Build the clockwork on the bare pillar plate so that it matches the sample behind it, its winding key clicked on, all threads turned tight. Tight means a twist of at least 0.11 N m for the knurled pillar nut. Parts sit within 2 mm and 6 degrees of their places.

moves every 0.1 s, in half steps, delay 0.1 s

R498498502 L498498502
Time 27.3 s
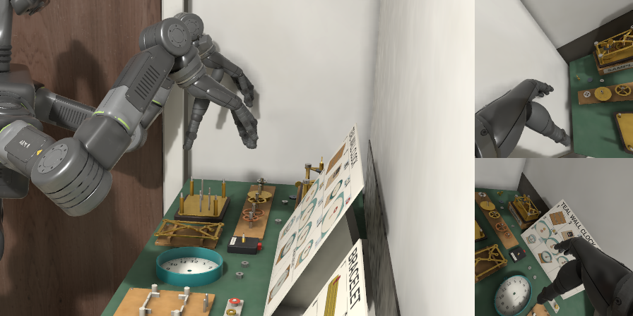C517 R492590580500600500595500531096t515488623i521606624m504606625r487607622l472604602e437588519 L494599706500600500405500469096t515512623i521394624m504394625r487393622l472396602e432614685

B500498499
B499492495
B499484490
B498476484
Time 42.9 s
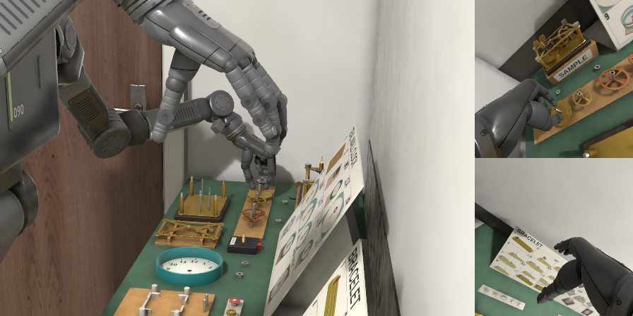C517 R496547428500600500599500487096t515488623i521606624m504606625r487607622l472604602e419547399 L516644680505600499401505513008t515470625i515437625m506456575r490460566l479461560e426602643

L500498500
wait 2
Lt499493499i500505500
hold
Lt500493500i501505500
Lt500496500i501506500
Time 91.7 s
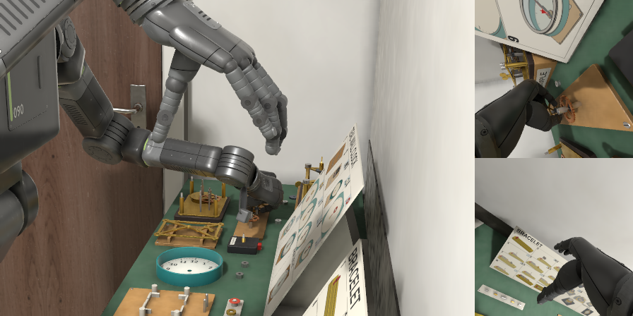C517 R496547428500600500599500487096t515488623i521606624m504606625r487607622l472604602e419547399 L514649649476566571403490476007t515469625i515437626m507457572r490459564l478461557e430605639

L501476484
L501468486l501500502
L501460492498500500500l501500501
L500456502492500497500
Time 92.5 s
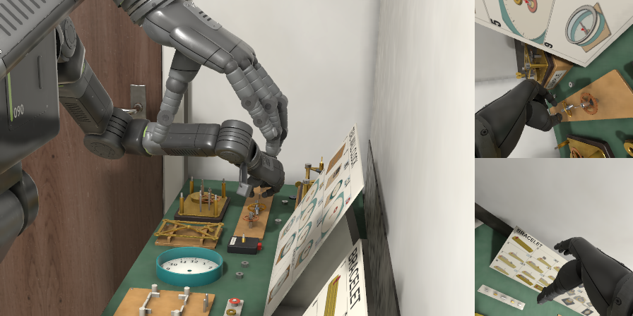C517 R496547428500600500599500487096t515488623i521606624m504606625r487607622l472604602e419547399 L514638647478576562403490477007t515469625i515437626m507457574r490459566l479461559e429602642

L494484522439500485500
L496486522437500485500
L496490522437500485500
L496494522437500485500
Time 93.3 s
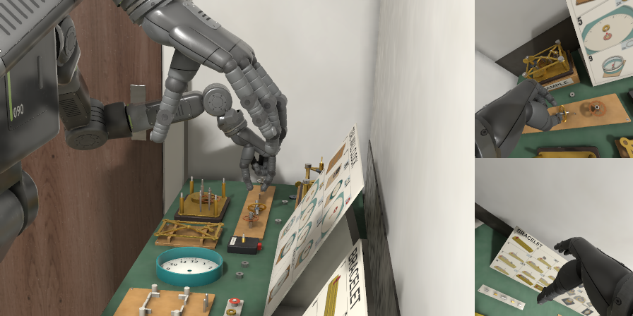C517 R496547428500600500599500487096t515488623i521606624m504606625r487607622l472604602e419547399 L513636652497599483401494484007t515469625i515437626m507457574r490459566l479461559e415600648

L496510520439500485500
L497514516443500485500
L499512510455500488500
L500508506470500494500
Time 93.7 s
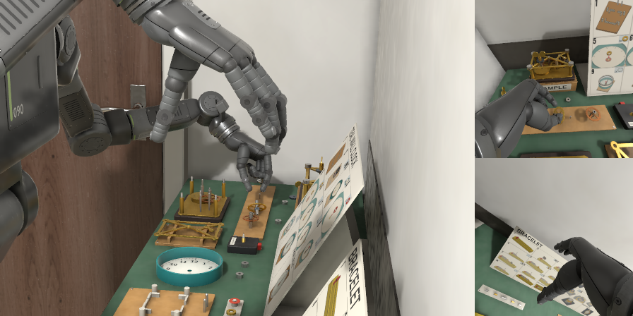C517 R496547428500600500599500487096t515488623i521606624m504606625r487607622l472604602e419547399 L513638655508581442401499486007t515469625i515437626m507457574r490459566l479461559e418603644

L500504504484500497500
hold
hold
hold
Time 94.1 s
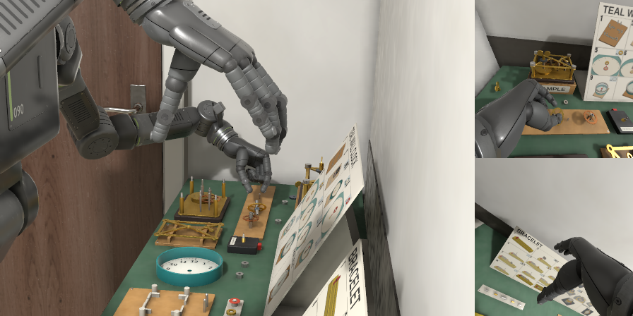C517 R496547428500600500599500487096t515488623i521606624m504606625r487607622l472604602e419547399 L513638656510574434401500486007t515469625i515437626m507457574r490459566l479461559e420603643

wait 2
L500506500504500498500
L500512500506502494500
L500522500506502494500
L500526502504502496500
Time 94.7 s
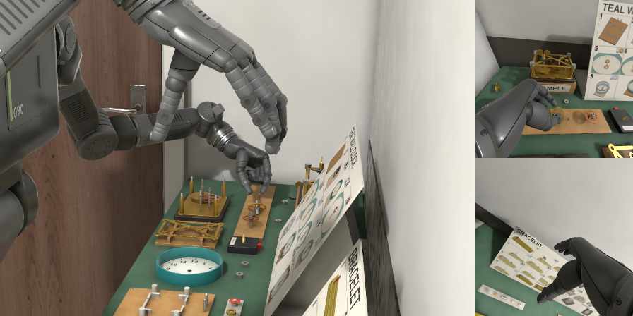C517 R496547428500600500599500487096t515488623i521606624m504606625r487607622l472604602e419547399 L513640656511576436401502487007t515469625i515437626m507457574r490459566l479461559e420604643

L500526500
L500522500
L500518498
L500512500
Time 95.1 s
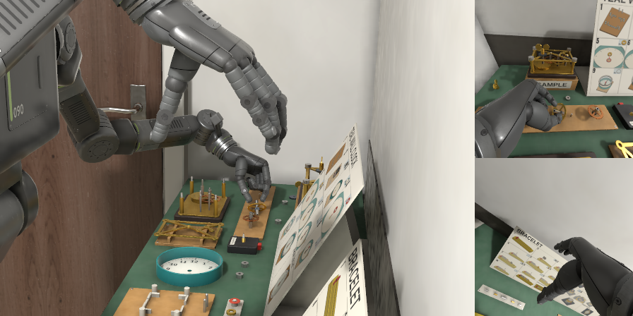C517 R496547428500600500599500487096t515488623i521606624m504606625r487607622l472604602e419547399 L513645656511576436401503487007t515469625i515437626m507457574r490459566l479461559e421605642

hold
L500500500
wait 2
Lt500494500i500506500
hold
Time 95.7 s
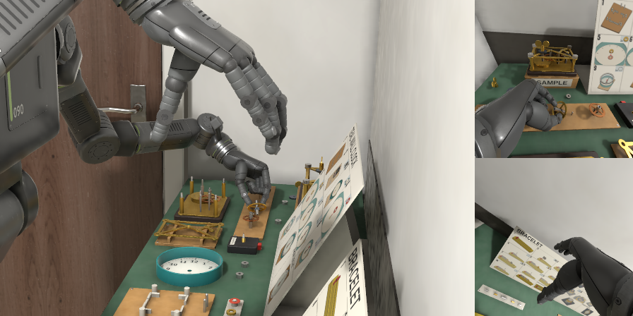C517 R496547428500600500599500487096t515488623i521606624m504606625r487607622l472604602e419547399 L513647656511577437401503487006t515469625i515438626m507457574r490459566l479461559e421605641

Li501506500
Lt500495500i501507500
Lt500495500i501506500
Lt500498499i500503499
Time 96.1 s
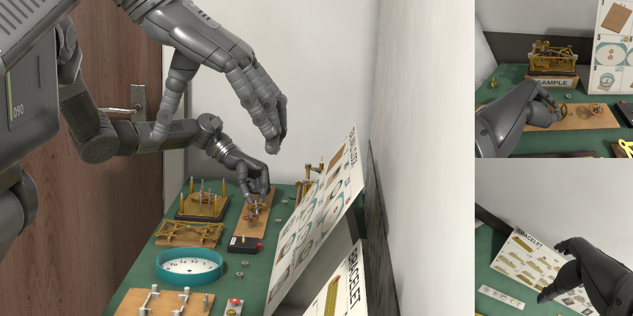C517 R496547428500600500599500487096t515488623i521606624m504606625r487607622l472604602e419547399 L513647656511577437401503487000t515464625i516443627m507457574r490459566l479461559e421605641

Lt501494498i501507497m500500499r500500499l500500499
Lt501492497i501508497m500500497r500500497l500500497
Lt501490496i501505497
Lt501491497m500500497r500500497
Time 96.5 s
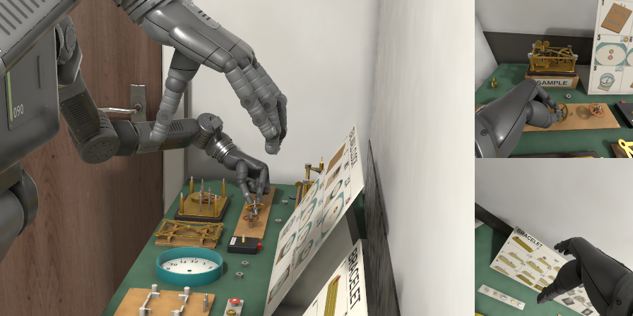C517 R496547428500600500599500487096t515488623i521606624m504606625r487607622l472604602e419547399 L513646656511577437401503487000t515465625i516447626m507457571r490459564l479461557e421605641

L500496500t501493498i501502498m500500497r500500497l501499498
L500490500t501496499m500500497l501499498
L500482500r500499498l500499498
L500476498502500500500i500504499m500499499
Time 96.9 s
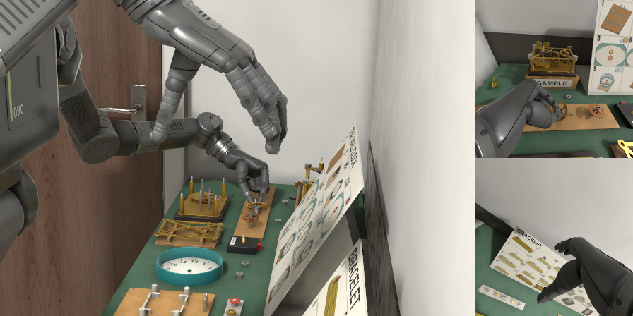C517 R496547428500600500599500487096t515488623i521606624m504606625r487607622l472604602e419547399 L513645656511577437401503487000t514463624i517444626m507457568r490459561l479460555e421605642

L498468498506500500500
L496460498512500501500
L490454497516500501500
L482450497522502500500t502495499i501505498
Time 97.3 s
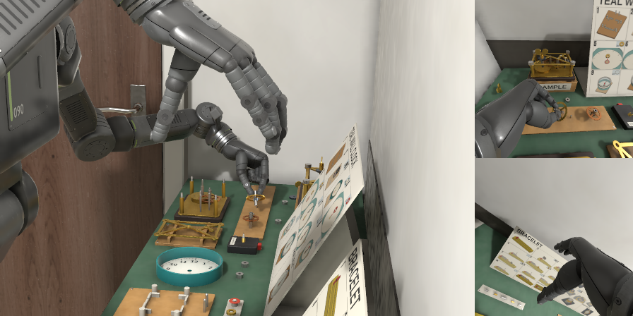C517 R496547428500600500599500487096t515488623i521606624m504606625r487607622l472604602e419547399 L512638656510581442401504487000t514463624i516444626m507456568r490459560l478460554e417604643

L470448496526502500500
L458450495532502501500t502494498i501506498m500500499r500500499
L444454494538502503500t502493498
L432460493544504503500i501507498m500500498r500499498l500500499
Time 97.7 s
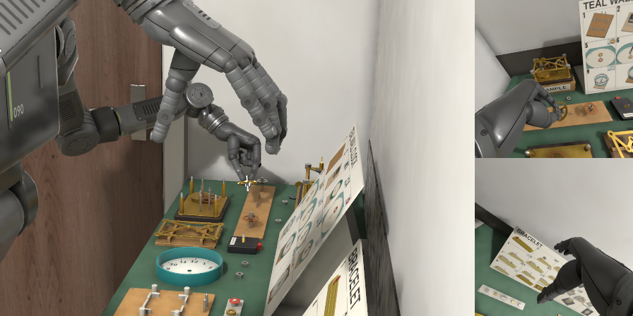C517 R496547428500600500599500487096t515488623i521606624m504606625r487607622l472604602e419547399 L504629656509592461401506490000t515463624i516444626m507456567r490459560l478460554e405602646

L424470492546504504500m500500498l500499498
L416480491548504502500m500500498r500499498
L418488492544504501500
L426496492534504503500
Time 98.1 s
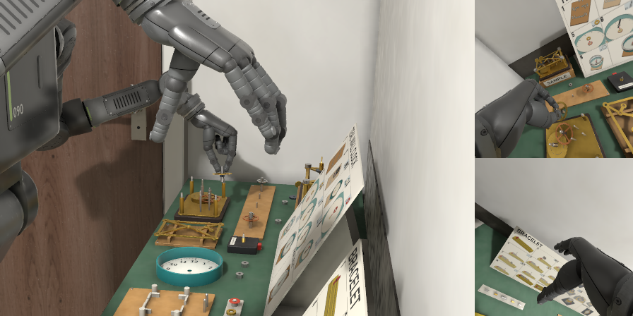C517 R496547428500600500599500487096t515488623i521606624m504606625r487607622l472604602e419547399 L488625656508599491400507494000t515463624i516445626m507456565r490458558l478459552e388600644

L444502496524502504500
L466508497514500503500
L486508499508500501500
hold
